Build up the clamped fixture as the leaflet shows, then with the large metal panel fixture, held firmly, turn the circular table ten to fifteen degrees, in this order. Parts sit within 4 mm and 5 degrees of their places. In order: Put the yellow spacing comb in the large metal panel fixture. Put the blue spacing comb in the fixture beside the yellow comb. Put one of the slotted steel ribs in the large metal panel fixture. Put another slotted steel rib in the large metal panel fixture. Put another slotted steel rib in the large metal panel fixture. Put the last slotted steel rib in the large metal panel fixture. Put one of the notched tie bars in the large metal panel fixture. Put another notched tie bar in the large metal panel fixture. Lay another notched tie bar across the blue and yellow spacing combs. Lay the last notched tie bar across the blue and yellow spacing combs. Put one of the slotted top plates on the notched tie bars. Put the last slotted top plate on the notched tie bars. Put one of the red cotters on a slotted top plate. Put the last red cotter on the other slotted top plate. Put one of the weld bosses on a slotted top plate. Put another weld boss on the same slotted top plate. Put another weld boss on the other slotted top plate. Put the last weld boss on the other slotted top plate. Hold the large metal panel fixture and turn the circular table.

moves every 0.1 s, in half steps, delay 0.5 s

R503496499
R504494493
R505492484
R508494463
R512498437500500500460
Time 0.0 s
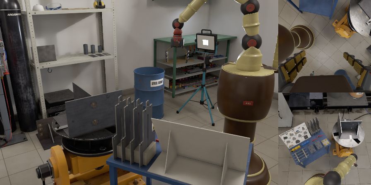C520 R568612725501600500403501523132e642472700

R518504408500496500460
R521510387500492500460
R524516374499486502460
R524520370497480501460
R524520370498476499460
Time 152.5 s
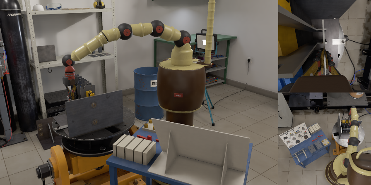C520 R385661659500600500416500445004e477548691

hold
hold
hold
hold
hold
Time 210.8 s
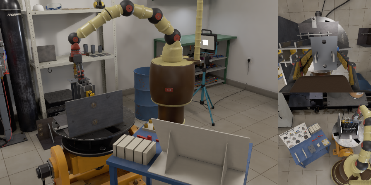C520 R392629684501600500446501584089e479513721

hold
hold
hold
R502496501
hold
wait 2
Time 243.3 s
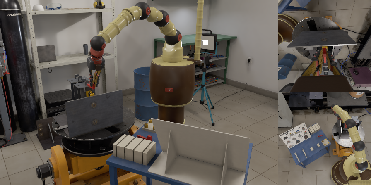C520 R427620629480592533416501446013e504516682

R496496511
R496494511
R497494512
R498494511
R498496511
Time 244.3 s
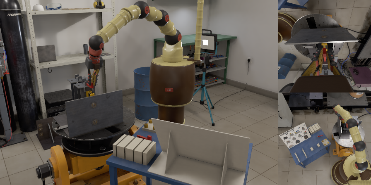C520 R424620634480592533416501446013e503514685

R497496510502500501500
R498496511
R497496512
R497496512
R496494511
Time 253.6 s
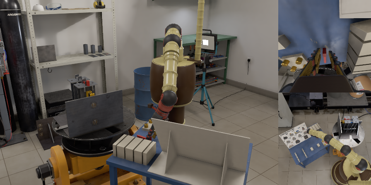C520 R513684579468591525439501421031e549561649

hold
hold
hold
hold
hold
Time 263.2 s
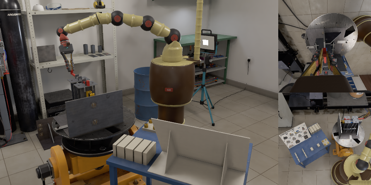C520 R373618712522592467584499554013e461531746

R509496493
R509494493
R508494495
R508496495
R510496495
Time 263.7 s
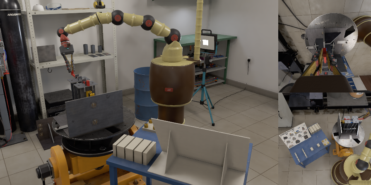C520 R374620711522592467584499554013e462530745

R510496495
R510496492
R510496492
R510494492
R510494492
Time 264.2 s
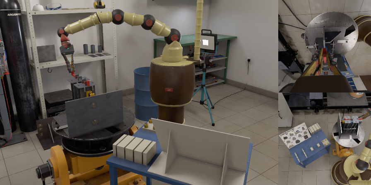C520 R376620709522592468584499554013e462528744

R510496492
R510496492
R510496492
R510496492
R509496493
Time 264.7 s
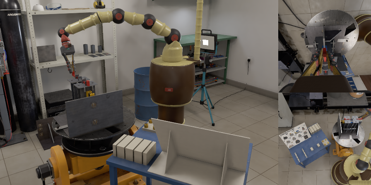C520 R377620707522592467584499554013e463527743

R509496493
R510496492
R511496493
R511496493
R510496492497500501500
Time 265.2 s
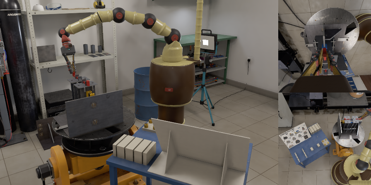C520 R379620704522592467584499554013e464525742

R510496492
R510496492500498500500
R510496492
R510496492
R509496493
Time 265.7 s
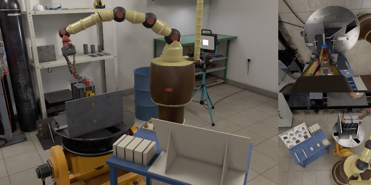C520 R380620702522592467584500554013e465523741

R509496493
R510496492
R510496492
R509496493
R509496493
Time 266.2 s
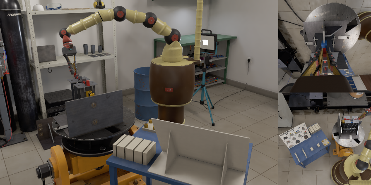C520 R382620700522592467584500555013e466523740

R509496493
R509496493500500500500
R510496492
R510496492
R509496493500500500500
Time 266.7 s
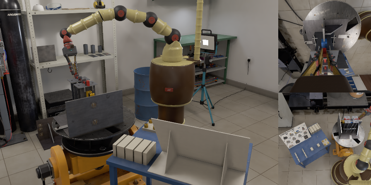C520 R384620697522592467584500555013e467521738

R507496497
hold
hold
R503496502500500500518
hold
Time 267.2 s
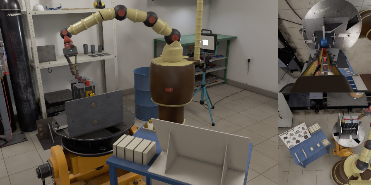C520 R385620695522592466584500555013e468520737

hold
hold
hold
hold
hold
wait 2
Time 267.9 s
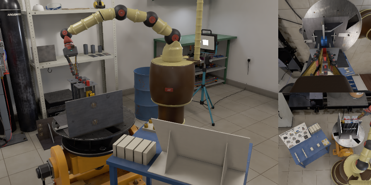C520 R385620694522591466584499554013e468520737

hold
R503486502
R503472502
R504450500
R507434500500496500511
R519412495502492501500
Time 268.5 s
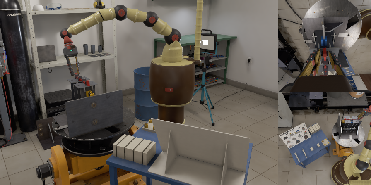C520 R385620694523591466584499555031e468520737

R532400489502488501500
R557400476502480504500
R579412466504470505500
R599432455507464504500
R607450450507460504500
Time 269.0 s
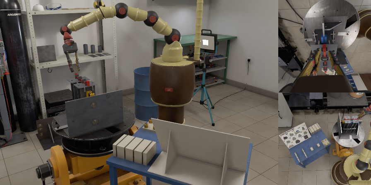C520 R386611694523591467583499555031e470516737

R612470448505458503500
R612480448504456505500
R615492448504456505500
R613500447505456508500
R613510444503456507500
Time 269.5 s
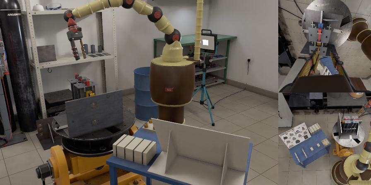C520 R402589686525593475570501571042e483499733

R608518444503456507500
R606530444502458508500
R602540442500458507500
R598550445499458506500
R592556443499456506500
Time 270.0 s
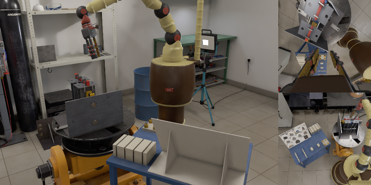C520 R431586672526596489538500593042e502485725

R587564445498456508500
R584572445498458508500
R580578448496458507500
R576580447495458509500
R573582448495458509500
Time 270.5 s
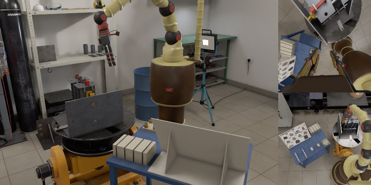C520 R458595656521598501499500600042e516481716

R573584448493458508500
R570586449494458506500
R566588448492458505500
R561592448491458507500
R558594451491460507500
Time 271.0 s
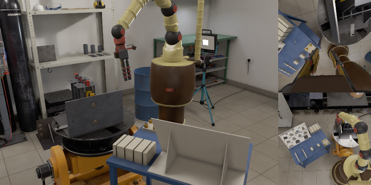C520 R479615641512599506460499592042e524485705

R548596454492464505500
R540596461492468502500
R530592469493476500500
R522584476495484501500
R512568484495490501500
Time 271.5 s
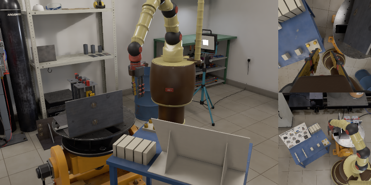C520 R496639627504600505428499569042e529496690

R508554491
R502536497497498501500
R500522500497498501500
R499508502
hold
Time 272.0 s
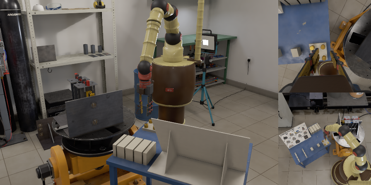C520 R506665617501600502412500548042e532512677

hold
R499496502500500500500
hold
hold
hold
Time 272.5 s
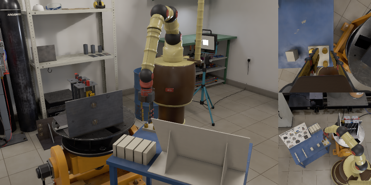C520 R508675616500600500411500545042e531519673

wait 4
R497496501
hold
hold
R501498503
hold
hold
hold
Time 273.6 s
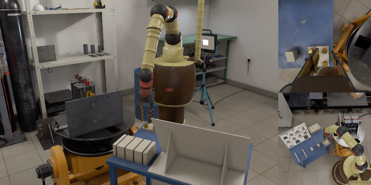C520 R507674616500600500411500545042e531519673

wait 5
R501506503
R501518503
R501532503
R502538501
R502532504501500498500
R501520503
hold
hold
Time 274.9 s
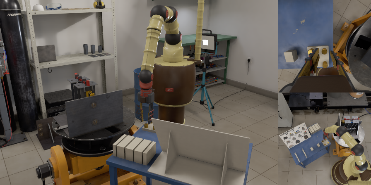C520 R507677616500600500411500545042e530521672

R500496500499500502460
R502498501500500500460
R502498501500500500460
hold
R499496502500500500460
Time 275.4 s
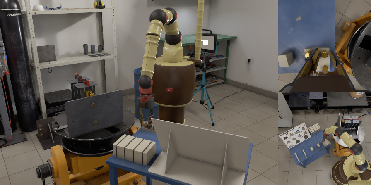C520 R507684616501600501411500546042e529527670

hold
hold
hold
hold
hold
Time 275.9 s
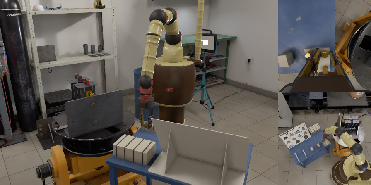C520 R507684616501600501411500545034e529527670

R501494503
R501486503
R501476503
R500472500
R500474500
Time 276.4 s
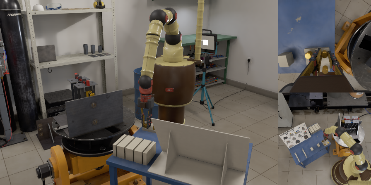C520 R507684616501600501411500546023e529527670

R501484503
hold
hold
hold
R500484500
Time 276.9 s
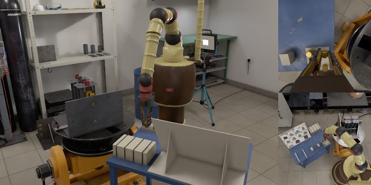C520 R507681616501600500411500546023e530524671

R502470501
R502450501
R501438503
R496424502
R492418505
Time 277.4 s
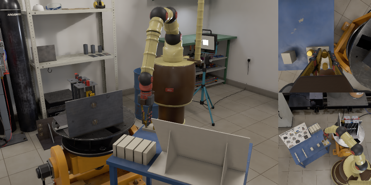C520 R507679616501600501411500546023e530523671

R478404506500502500500
R461392511500506500500
R437388516501508498500
R418398523503512499500
R401410525502514501500
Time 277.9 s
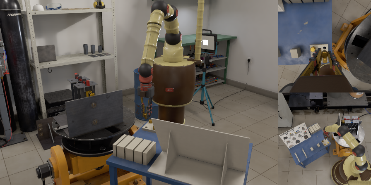C520 R507665616500600500411500546023e532513676

R393420527502514501500
R390426532500514500500
R390428536500516500500
R390428539502516501500
R391432542502516501500
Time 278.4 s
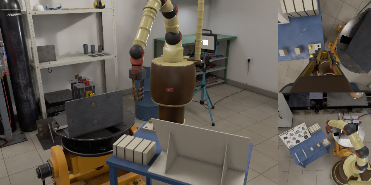C520 R492638620501600500414501552023e529498687

R391436542501514503500
R390438544501514503500
R391438546502516501500
R391438549500516500500
R392446552499514502500
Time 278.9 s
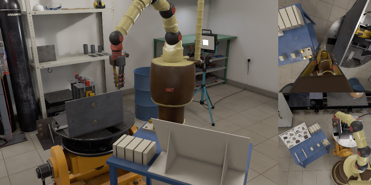C520 R463620628502600500422501563023e519493697

R390452555501514503500
R390462560501516503500
R389472564501516503500
R392490571499514502500
R396506576499512502500
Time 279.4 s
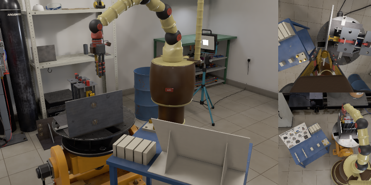C520 R434604641502600500432502573023e507493704

R404528578502510501500
R414542577502506501500
R427552568
R441554556
R464552537
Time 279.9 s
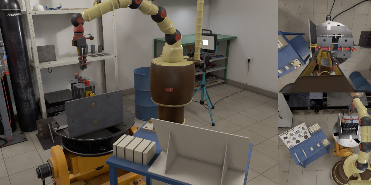C520 R404598657501600499442502581023e492500711

R483548520
R496534507
R502522504
R503508502499502502500
hold
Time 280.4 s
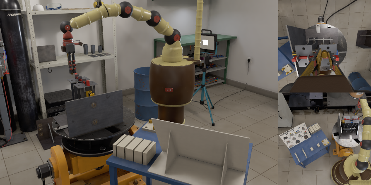C520 R383611675502600499445502584023e477515717

hold
hold
hold
hold
R506496501
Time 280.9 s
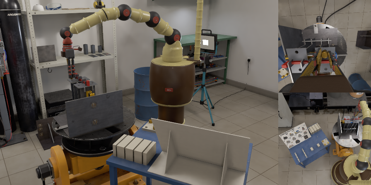C520 R382619676501600499446501584023e475519717

R506494501
hold
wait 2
R503496502
hold
hold
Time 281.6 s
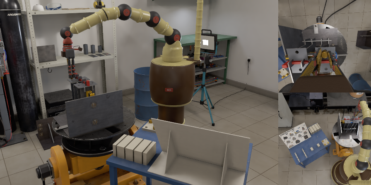C520 R382619676501600499446501584023e475519717

R503496502
R502500504
R501504505
R501504505
R501504505
R502504504
R503506502
R502506501
R503506502
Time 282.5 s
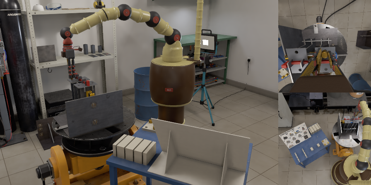C520 R382620677501600499446501584023e475519717

R503504502
R503504502
R503506502
R503504502
hold
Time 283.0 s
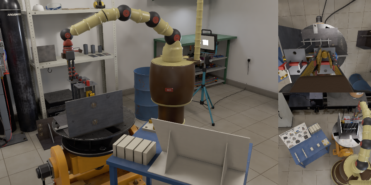C520 R382622677501600499446501584023e474520717

hold
R503498502500498500519
hold
hold
hold
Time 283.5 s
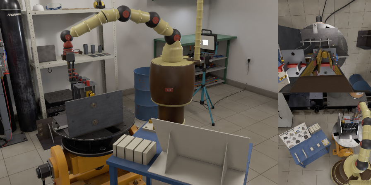C520 R382625677501600499446501584023e474521717

hold
hold
hold
hold
hold
hold
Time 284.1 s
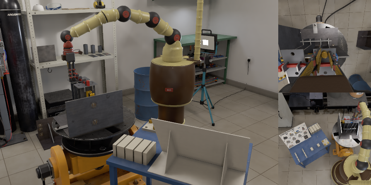C520 R382625677501600499445501584029e474522717

R503484502
R503472502
R504458500
R514452499
R535450493
R558452488
R588452481
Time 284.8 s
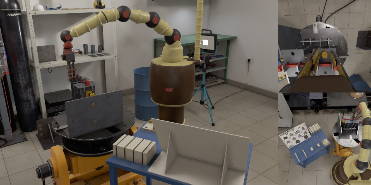C520 R382625677501600499445501584042e474521717

R608452476
R621462472501498498500
R627480471501494498500
R629500472501490498500
R629516472501486498500
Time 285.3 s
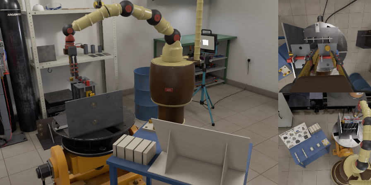C520 R388614676501600499445501584042e480511718

R629528472499484497500
R626536473499484497500
R623542473499484497500
R621548472501484498500
R618552470500484500500
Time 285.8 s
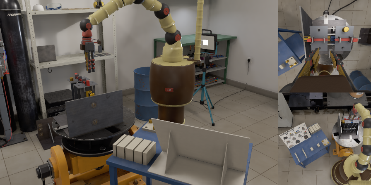C520 R419607668500600500442500581042e501492718

R616556469498484499500
R614558470498484499500
R610562468499484497500
R608566464499482497500
R604572462498482499500
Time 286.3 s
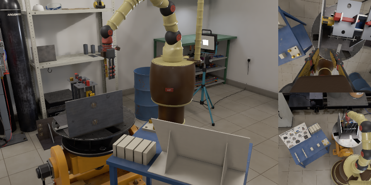C520 R451618660500600500431500572042e516485715

R597576458498484499500
R594582456498484499500
R587586452498484499500
R580586452498486499500
R568580457498490499500
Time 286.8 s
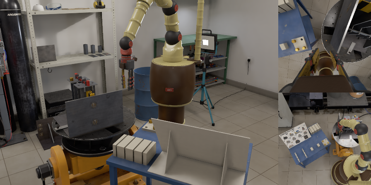C520 R481635651500600501421500561042e525488706

R559572463498492499500
R545558471
R533548480
R519534488
R509520493
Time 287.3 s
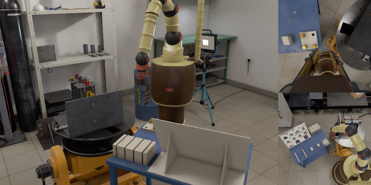C520 R504657639500600501413499549042e531500690

R501506498
R501500503
hold
hold
hold
